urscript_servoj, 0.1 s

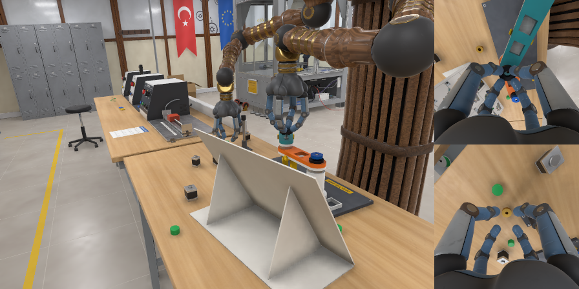R joints 65 81 -120 123 65 -71 -44, 497 -291 59, 0 0 -100, -32 95 0, 47, tips 0 -33 179, 34 0 179, 0 34 179, -34 0 179. L joints 48 75 -100 141 72 -96 134, 418 122 206, 1 0 -100, -76 -65 -1, 24, tips 0 22 177, 22 -1 178, -2 -22 177, -25 2 178. Torso joints 408. Base. Camera 890 993 491, -24 -91 -33, -96 27 -6
servoj([1.1403, 1.4069, -2.0904, 2.1532, 1.1300, -1.2451, -0.7636]) # right
rq_move(193) # right
set_thumb([0.000, -0.033, 0.179]) # right
set_index([0.034, 0.000, 0.179]) # right
set_middle([0.000, 0.034, 0.179]) # right
set_ring([-0.034, 0.000, 0.179]) # right
servoj([0.8444, 1.3091, -1.7473, 2.4648, 1.2604, -1.6693, 2.3315]) # left
rq_move(223) # left
set_thumb([0.000, 0.022, 0.177]) # left
set_index([0.022, -0.001, 0.178]) # left
set_middle([-0.002, -0.022, 0.177]) # left
set_ring([-0.025, 0.002, 0.178]) # left
set_torso([0.408])
set_base([0.000, 0.000, 0.0000])

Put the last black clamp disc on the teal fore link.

servoj([0.8490, 1.3027, -1.7617, 2.4639, 1.2448, -1.6649, 2.3285]) # left
rq_move(243) # left
set_thumb([0.000, 0.000, 0.163]) # left
set_index([-0.011, 0.000, 0.155]) # left
set_middle([0.000, 0.011, 0.154]) # left
set_ring([0.010, 0.000, 0.155]) # left
set_base([0.000, 0.000, 0.0002])
